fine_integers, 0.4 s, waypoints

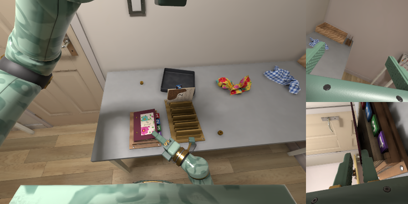R 330 -11 68, 68 72 -14, 2 -21 -98, 17. L 353 -117 575, 15 -99 -7, -96 -16 23, 110. Base. Head 0 54. Camera 129 0 595, 59 0 -81, 0 -100 0
33034,-1126,6831,-16771,5212,-6814,1714,35338,-11724,57495,14676,-9863,11160,11000,0,0,0,-17,9419

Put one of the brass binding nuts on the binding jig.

32156,-2017,6851,-16761,5206,-6812,1713,35342,-11725,57495,14679,-9863,11159,11000,15,-8,-5,-24,9418
